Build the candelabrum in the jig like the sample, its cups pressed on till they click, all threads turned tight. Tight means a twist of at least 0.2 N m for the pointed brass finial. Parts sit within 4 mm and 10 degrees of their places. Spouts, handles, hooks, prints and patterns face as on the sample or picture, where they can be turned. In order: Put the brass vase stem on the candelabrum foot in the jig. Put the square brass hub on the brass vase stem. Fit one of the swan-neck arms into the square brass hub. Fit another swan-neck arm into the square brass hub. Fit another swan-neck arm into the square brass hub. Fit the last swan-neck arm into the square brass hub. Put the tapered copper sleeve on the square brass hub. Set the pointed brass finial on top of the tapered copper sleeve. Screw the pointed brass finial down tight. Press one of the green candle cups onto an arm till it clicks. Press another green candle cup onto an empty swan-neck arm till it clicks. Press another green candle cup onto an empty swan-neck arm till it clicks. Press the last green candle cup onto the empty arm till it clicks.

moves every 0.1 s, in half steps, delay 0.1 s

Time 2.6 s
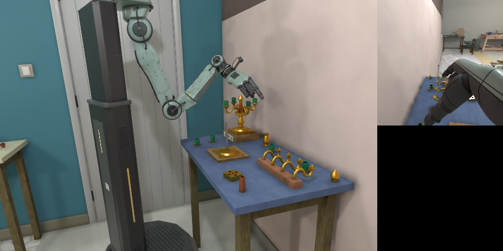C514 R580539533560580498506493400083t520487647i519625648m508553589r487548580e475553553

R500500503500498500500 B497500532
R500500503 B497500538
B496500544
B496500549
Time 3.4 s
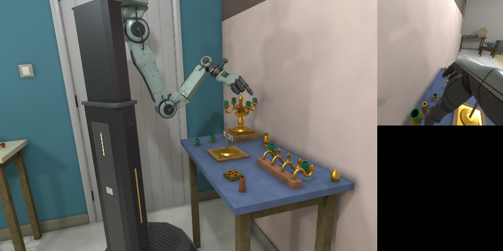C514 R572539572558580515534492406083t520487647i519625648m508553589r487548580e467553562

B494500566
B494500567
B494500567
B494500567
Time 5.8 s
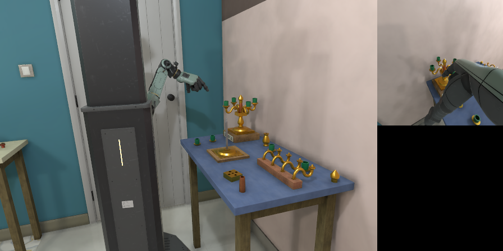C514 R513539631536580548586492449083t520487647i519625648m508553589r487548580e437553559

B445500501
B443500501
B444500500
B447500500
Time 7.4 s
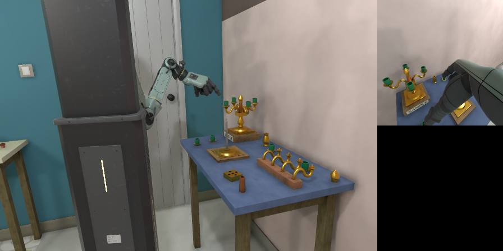C514 R528539574540580545581493442083t520487647i519625648m508553589r487548580e445553506

B500500455
B500500450
B500500445
B500500441
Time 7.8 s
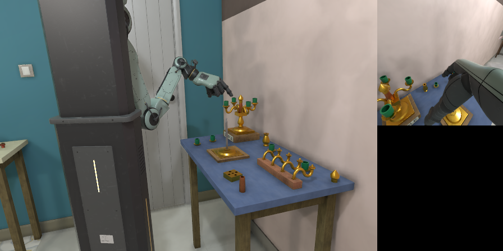C514 R542539560546580539572492431083t520487647i519625648m508553589r487548580e450553504

B500500438
B500500436
B500500435
R501500499 B500500433
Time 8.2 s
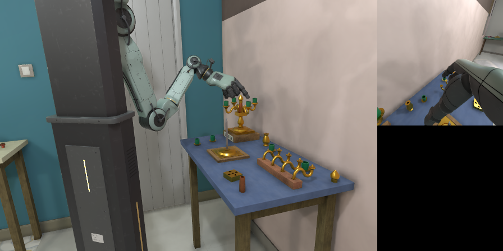C514 R561539533553580528555493417083t520487647i519625648m508553589r487548580e460553498

B500500433
B501500434
B501500435
B500500436
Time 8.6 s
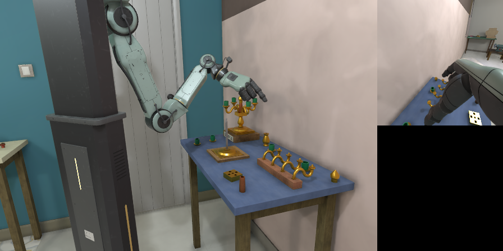C514 R574539504558580517537493407083t520487647i519625648m508553589r487548580e467553491

B500500438
B500500442
B500500446
B500500450
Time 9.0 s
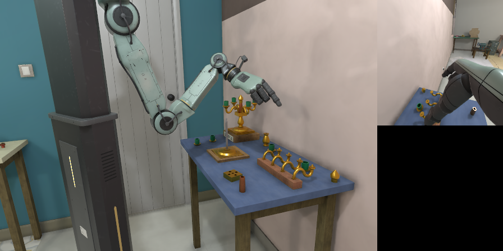C514 R579539477560580506520493402083t520487647i519625648m508553589r487548580e472553483

B500500455
R499498501 B500500461
R499498501 B500500467
R500500503 B500500473
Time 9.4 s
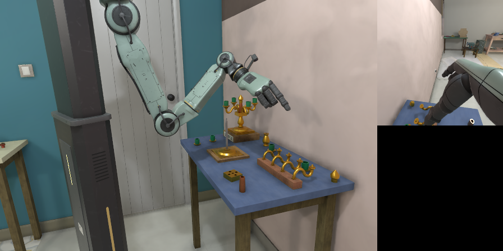C514 R580539458560580498507493401083t520487647i519625648m508553589r487548580e475553478

B500500480
B500500486
R500500503 B500500493
hold
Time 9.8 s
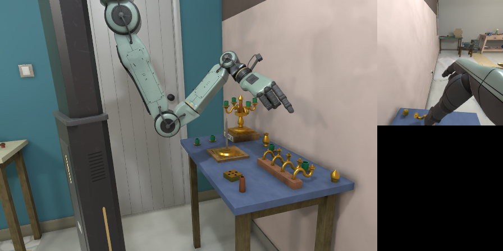C514 R580539452560580496503493400083t520487647i519625648m508553589r487548580e476553476

hold
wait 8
R499500499
hold
hold
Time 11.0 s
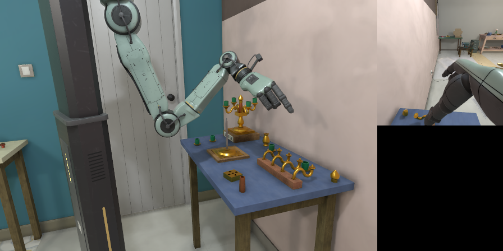C514 R580539452560580496503492400083t520487647i519625648m508553589r487548580e476553476

R506512521501490499500t500502501i500492502
R509526546501480499500t500505501i500488502
R513536564500472497500t500508501i500486501
R514542574502466496500t500511501i500489500
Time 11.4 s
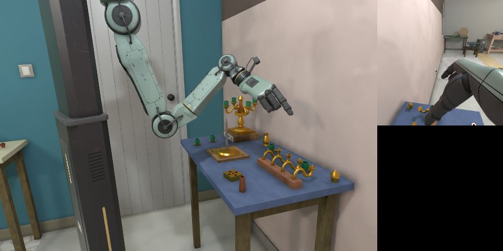C514 R581543459561579502513493401075t520490648i519615650m508553589r487548580e473554476

R516544580504464496500t500510500i500490500
R518544579504462496500t500507499i500490500
R519546580503462497500t500505499i500489500
R519546580503462497500t500507500i500490500
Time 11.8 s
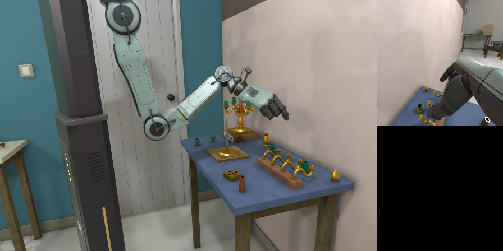C514 R585552477560578520539494408056t520502649i519601650m508553589r487548580e464556476

R519548580506462497500t500509500i500495500
R521546579506464497500t500511500i500497500
R521546579506464497500t500510500
R521548576504462499500t500502500i500495500
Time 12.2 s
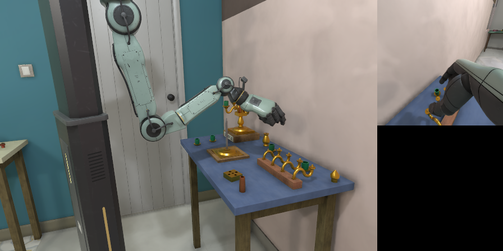C514 R589563496552576538563496422041t520513649i519594650m508553589r487548580e461557476

R522548575504462499500t501513499i502484498m500500498r500500498
R524546576506464497500t500501500i500501500m500500501r500501500
R524548576506464497500t500501500i500504500m500500501r500500501
R524548573506462500500t499498500i499508501r500500501
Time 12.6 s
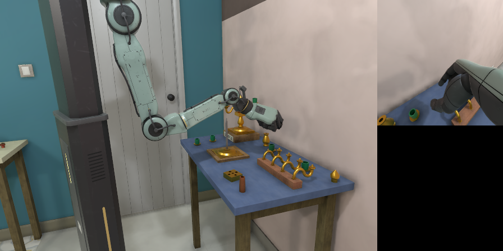C514 R594575516538574555584497445033t520519649i520590650m508553590r487549580e464556477

R525548572506462500500
R525548572507464499500
R524550576506464500500
R524552579506464500500
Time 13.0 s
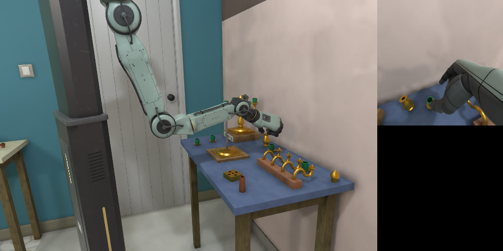C514 R598585531523572566595499468034t519520649i520592650m508553590r487549580e470555478

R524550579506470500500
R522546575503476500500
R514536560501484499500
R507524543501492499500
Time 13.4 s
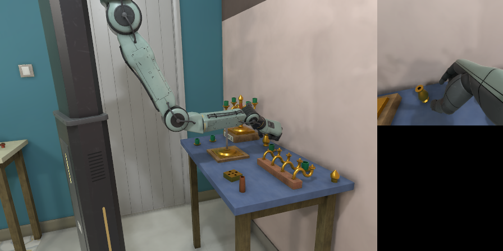C514 R602595548508570571599500489033t519520649i520592650m508553590r487549580e483550483

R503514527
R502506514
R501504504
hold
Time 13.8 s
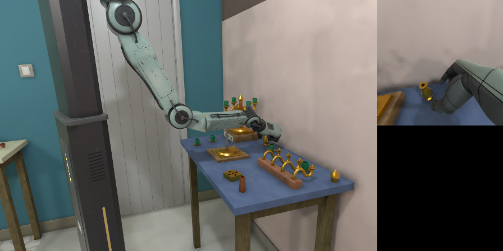C514 R602598553506570571600500491033t519520649i520592650m508553590r487549580e487548485

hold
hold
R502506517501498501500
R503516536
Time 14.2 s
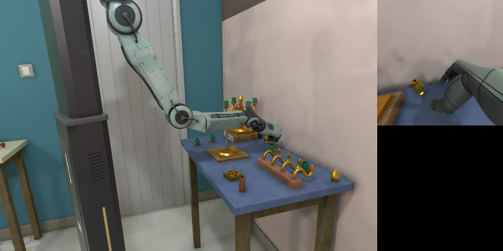C514 R602598553506570571600500491033t519520649i520592650m508553590r487549580e487548485

R504520543
R504520543
R504516537
R503514527
